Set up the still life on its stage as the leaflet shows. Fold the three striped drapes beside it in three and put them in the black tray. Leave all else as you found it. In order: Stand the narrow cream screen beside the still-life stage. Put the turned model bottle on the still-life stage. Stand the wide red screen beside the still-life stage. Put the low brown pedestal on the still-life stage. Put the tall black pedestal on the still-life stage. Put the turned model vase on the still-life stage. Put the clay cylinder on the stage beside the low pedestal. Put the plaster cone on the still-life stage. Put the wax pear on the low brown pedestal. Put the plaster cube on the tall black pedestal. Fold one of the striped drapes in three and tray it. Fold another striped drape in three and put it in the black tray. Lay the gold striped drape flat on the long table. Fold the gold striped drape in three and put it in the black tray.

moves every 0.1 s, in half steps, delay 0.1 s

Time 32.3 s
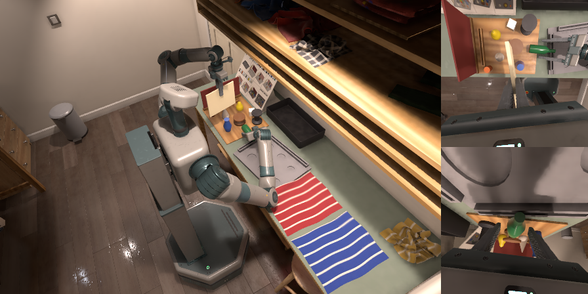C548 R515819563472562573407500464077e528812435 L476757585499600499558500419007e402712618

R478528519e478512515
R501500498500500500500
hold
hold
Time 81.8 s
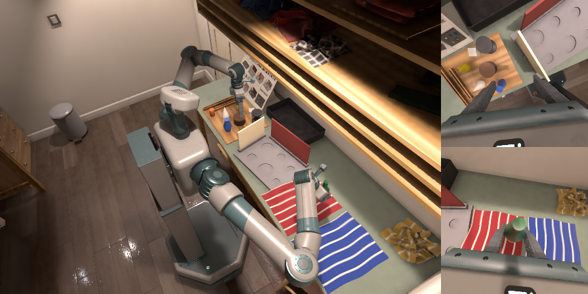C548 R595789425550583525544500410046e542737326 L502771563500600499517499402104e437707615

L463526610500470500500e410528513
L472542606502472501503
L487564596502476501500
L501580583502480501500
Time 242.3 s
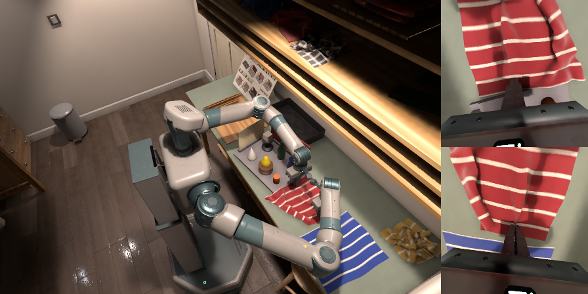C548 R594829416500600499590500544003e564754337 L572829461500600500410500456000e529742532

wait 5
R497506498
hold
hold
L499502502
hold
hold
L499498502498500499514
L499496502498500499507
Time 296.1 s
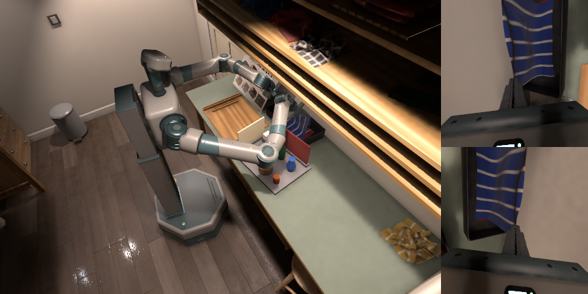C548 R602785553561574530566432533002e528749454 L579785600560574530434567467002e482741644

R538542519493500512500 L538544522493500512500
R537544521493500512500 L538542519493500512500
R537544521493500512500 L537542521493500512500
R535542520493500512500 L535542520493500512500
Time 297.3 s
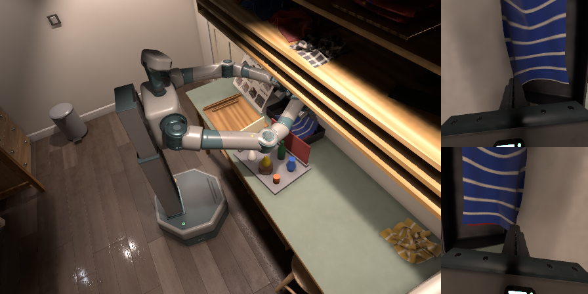C548 R616801560548585524576447538002e531749477 L593802607548585523424553462002e487745634

hold
hold
hold
hold
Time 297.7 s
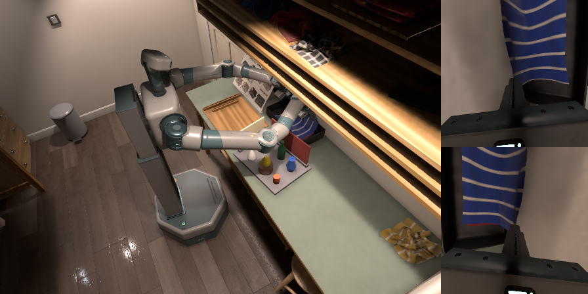C548 R617802560548584524576447538002e530749478 L593802607548585523424553462002e487745634

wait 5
R492500498499500502500 L495500497499500502500
R489502496498500503500 L490504494498500503500
R480508491496500507500 L481510489497500505500
R475514488495500509500 L473514487495500509500
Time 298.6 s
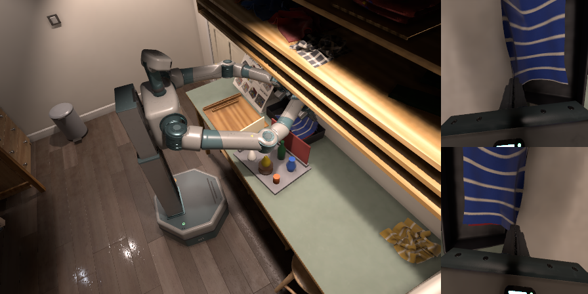C548 R616802560547585523576447538002e530749478 L593802606547585523423552462002e487745634

R466522483493500512500 L465522485494500510500
R461528480492500514500 L460528482492500514500
R457534478491500516500e497504496 L456534480491500516500
R456536480493500517500 L456534480493500517500
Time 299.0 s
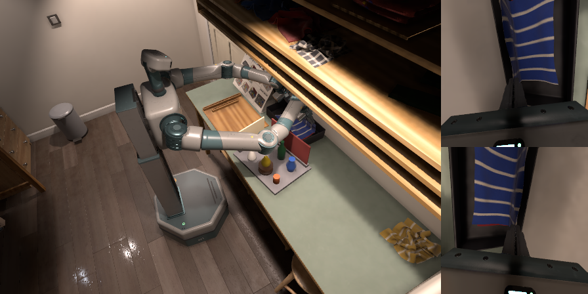C548 R611806557542589520579453540002e530750476 L588806604542589520421546461002e486747634

R456536480493500517500 L456536480493500517500
R456536480493500517500 L456536480493500517500
R456538480491500516500 L456538480491500516500
R456538480491500516500 L458538481491500516500e498516495
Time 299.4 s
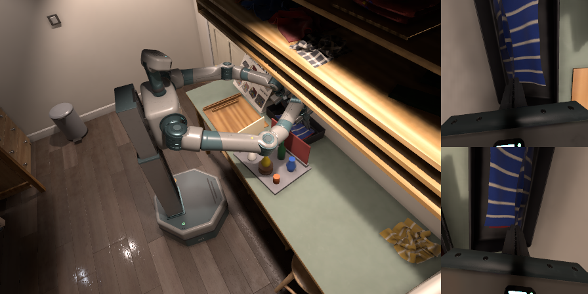C548 R605812554534592517583462541002e530751475 L581812601534593517417538459002e486750634

R456538480491500516500 L458538481491500516500
R459536479491500516500 L458538481493500517500
R462534481491500516500 L462534481494500515500
R466528483495500513500 L466530483495500513500
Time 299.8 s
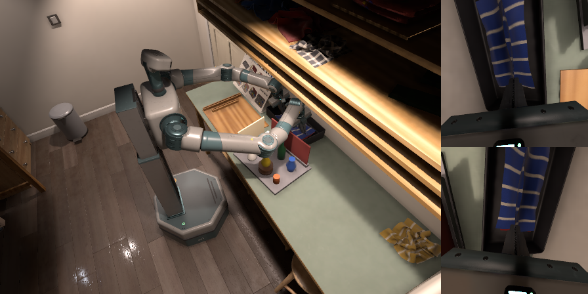C548 R598818551526596513585471543002e530753474 L575818598526596512414529458002e485752635

R473522487494500510500 L475522488494500510500
R480516491496500507500 L480514491
R487508495 L487508495
hold
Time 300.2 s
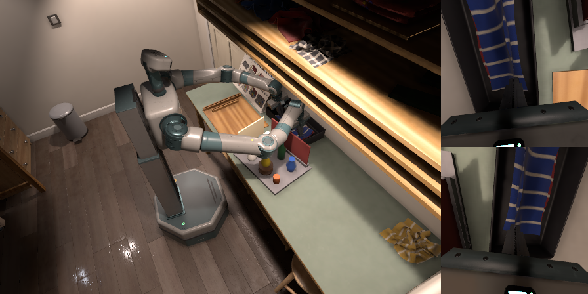C548 R595822549521597510587477544002e529755474 L571822596521597510413523457002e485755634

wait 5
R498496499
hold
hold
R497500498498500503515 L496500500498500503507
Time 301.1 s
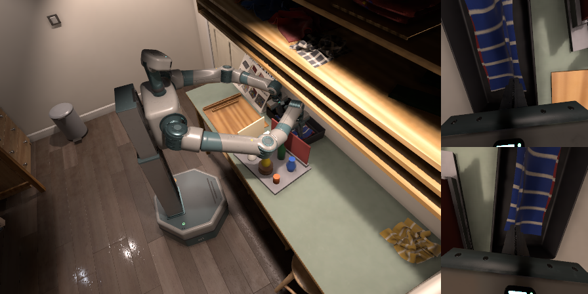C548 R594822549520597510587478544002e529755474 L571822596520597510413523457002e484755634

R492502498496500507500 L492502498496500507515
R492502498497500510500 L493502496494500510500
R491502500496500511500 L493502496494500510500
R492500498494500510500 L495500497494500510500
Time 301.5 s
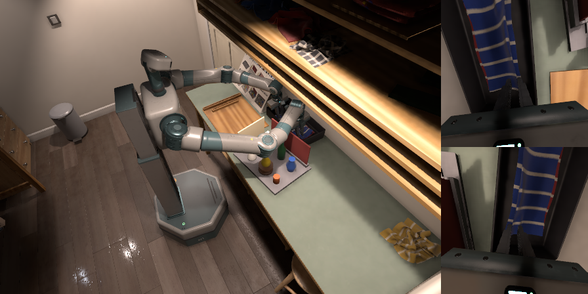C548 R594823549517598508588481544017e529755476 L570823595517598508412518457017e485755633

R492500498494500510500 L493500496494500510500
R491500495494500510500 L490500497494500510500
R489500496494500510500 L487500495494500510500
R485500494493500512500 L485500494496500511500
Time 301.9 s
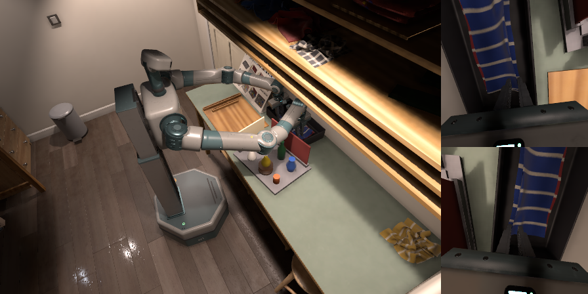C548 R593823548511599505589488545017e529754479 L569823595511599505411512456017e486755631

R485498494494502510500 L483498493496500511500
R485498494494500510500 L485498494494500510500
R487494495496500507500 L489494496
R490488497 L492488498497500505500
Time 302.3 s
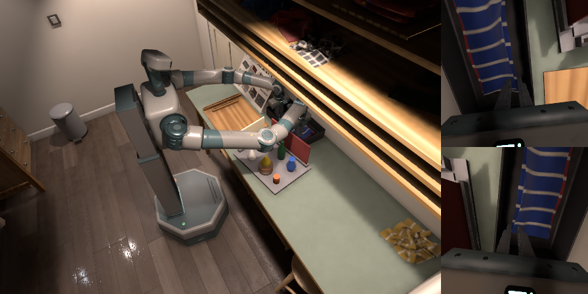C548 R591824547505600502589495545017e529753483 L567824594505600502410505456017e487755629

R495478497499500502503 L496480500499500502503
R500464500 L499464502
R503450502500500500504 L503452504500500500504
R507436504 L506434506501500498500
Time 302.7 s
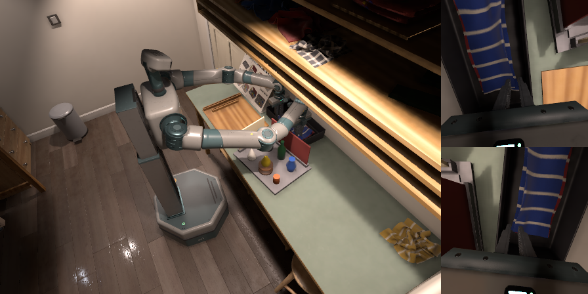C548 R591820547503600502589496545023e530752483 L567821594504600501410504456023e487754629

R509424505502500497504 L509422508502500497504
R512416507 L512416507503500495500
R512414507503500495503 L514414508503498495503e512448495
R513422510503500495500 L512424507503500495500
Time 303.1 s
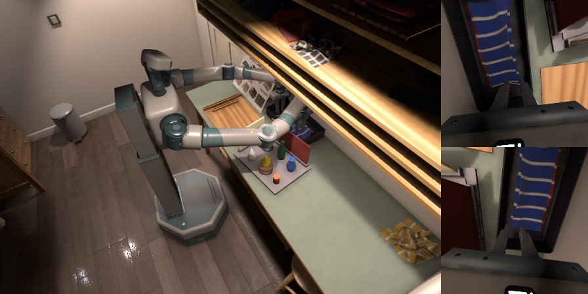C548 R592809548505600502589495545030e531747483 L569809595505600502410506456030e488748630

R511434509501500494500 L512434507503500495500
R508448507e503466515 L508448507
R507458504 L506458506
R503472502501500498500 L503472502
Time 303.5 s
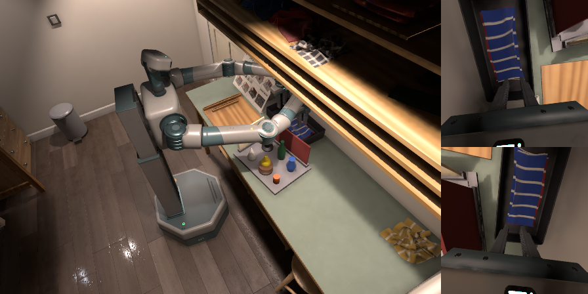C548 R595799549507600503589492545030e532741484 L571799596508600503411508456030e489741630

hold
hold
hold
hold
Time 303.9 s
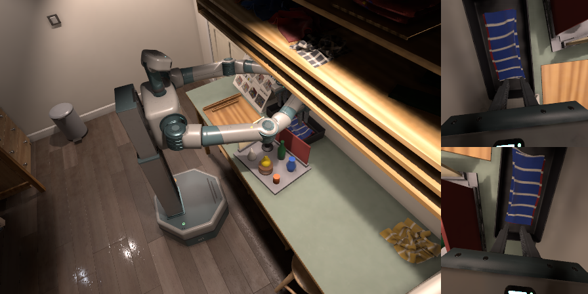C548 R595797549508600504589491545030e532738484 L572797596508600504411509456030e489739630

B500499500
B501494499
L496498500 B504485496
B507473493
B509461489
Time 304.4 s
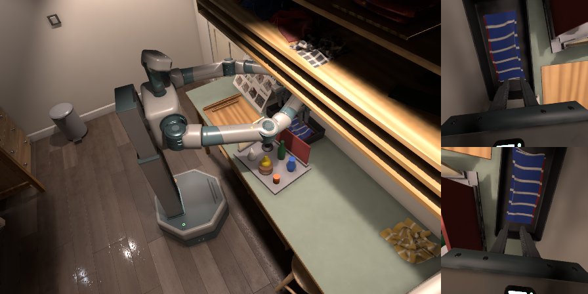C548 R597796546508600503589491544030e534738478 L574797592508600503410509456030e493739624

B511451487
B513443485
B514437483
B515433482
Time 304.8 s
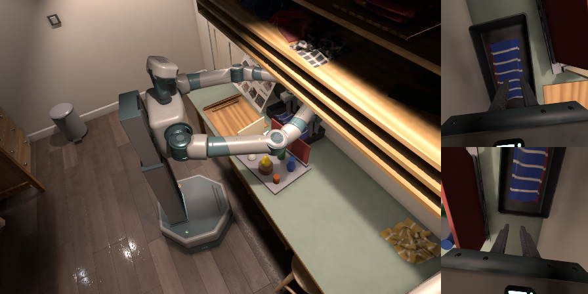C548 R607797523508600503591491541030e541738460 L585797570508600503409509459030e504740607

B516432482
B516432482
B514435482
B513439483
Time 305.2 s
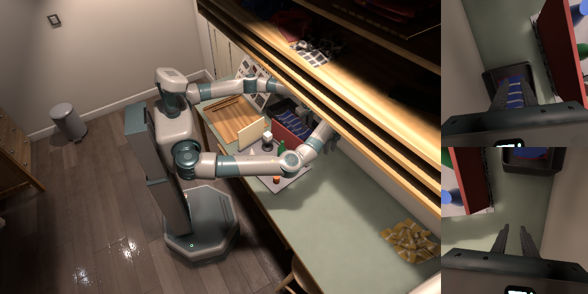C548 R620797487508600503593491537030e551738428 L601797536508600503407509464030e522740577

B512446485
B511455488
B508465491
B506476493
